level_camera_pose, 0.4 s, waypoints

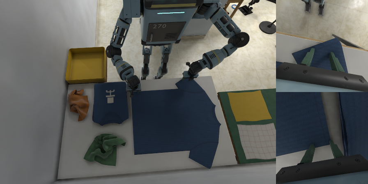R -22 1075 407, 1 100 0, -100 1 -5, 50. L 436 1075 522, -1 100 0, 100 1 5, 50. Base. Camera 1114, 1 94 35, 100 -1 0
R494769352501600500400501495050 L609769381499600500600501505050 B500500500

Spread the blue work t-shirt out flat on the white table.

R494770352 L609770381
